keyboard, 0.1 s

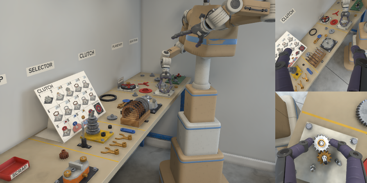R 211 617 1823, -6 87 -48, -99 0 12, 33, tips 0 -25 146, 0 25 146. L 247 168 1290, -44 53 72, 90 32 31, 126, tips 0 75 146, 0 -74 147. Base. Camera 1511, 0 32 95, 100 0 0

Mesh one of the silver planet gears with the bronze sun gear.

R> f2 x15
